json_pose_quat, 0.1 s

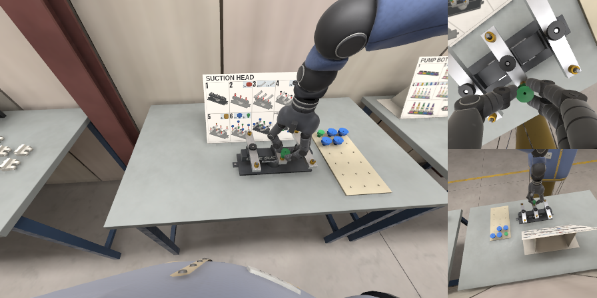R 528 -141 146, 0 -1 -100, -41 -91 1, 11, tips 0 -17 176, 15 15 177, -15 18 178. Base. Camera 133 7 577, 65 11 -76, 16 -99 0
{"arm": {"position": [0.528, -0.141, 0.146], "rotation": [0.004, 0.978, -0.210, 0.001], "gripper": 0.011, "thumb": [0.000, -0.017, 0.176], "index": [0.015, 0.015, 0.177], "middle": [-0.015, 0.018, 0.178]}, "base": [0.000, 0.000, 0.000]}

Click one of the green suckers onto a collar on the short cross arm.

{"arm": {"rotation": [0.003, 0.978, -0.210, 0.003], "gripper": 0.014, "thumb": [0.000, -0.019, 0.176], "index": [0.015, 0.017, 0.177], "middle": [-0.015, 0.020, 0.178]}}
